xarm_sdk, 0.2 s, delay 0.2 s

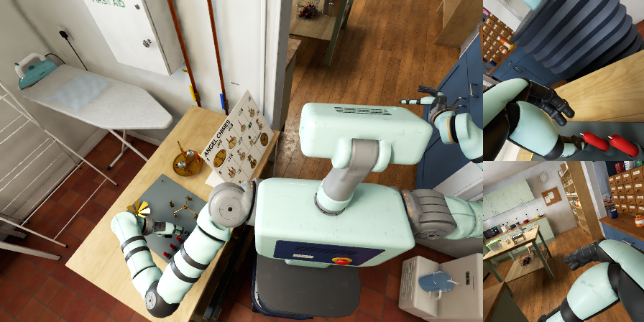R 434 -324 1302, 71 60 -37, 65 -76 3, 81, tips 13 -10 103, 18 89 104, 3 90 105. L -5 489 960, 3 -10 -99, -27 96 -10, 24, tips 13 -21 105, 20 -58 106, 5 -58 105. Base. Camera -234 143 1871, 54 11 -83, 11 -99 -6
right.set_servo_cartesian([434.3, -323.5, 1301.8, 175.2, -68.3, 45.0])
right.set_gripper_position(850)
right.move_thumb(12.6, -10.3, 103.3)
right.move_index(17.8, 89.0, 104.3)
right.move_middle(3.4, 89.6, 105.3)
left.set_servo_cartesian([-5.3, 489.3, 959.5, -174.1, 0.4, -164.1])
left.set_gripper_position(253)
left.move_thumb(12.9, -21.1, 104.9)
left.move_index(20.2, -57.8, 105.5)
left.move_middle(5.3, -57.6, 105.4)
base.move(0.0, 0.0, 0.0)

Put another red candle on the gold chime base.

right.set_servo_cartesian([434.4, -323.5, 1301.8, 175.2, -68.3, 45.0])
left.set_servo_cartesian([-6.1, 489.8, 948.3, -174.1, 0.4, -164.1])
left.set_gripper_position(258)
left.move_thumb(13.0, -20.8, 104.9)
left.move_index(20.3, -58.4, 105.6)
left.move_middle(5.2, -57.3, 105.4)
base.move(0.1, 0.0, 0.0)
